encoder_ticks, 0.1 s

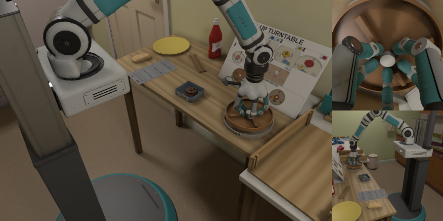R joints 23 54 94 0 32 -7, 572 -221 51, 0 0 -100, 96 -29 0, 34, tips 0 -24 145, 24 -7 146, 14 21 146, -15 21 146, -22 -8 145. Torso joints 706. Camera -94 -761 773, 38 66 -65, 84 -54 -7
2314,2659,3119,2049,2413,1972,34,0,-24,145,24,-7,146,14,21,146,-15,21,146,-22,-8,145,706

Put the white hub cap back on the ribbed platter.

2314,2659,3119,2049,2413,1971,37,0,-27,147,26,-8,146,15,22,146,-16,22,146,-27,-9,147,706
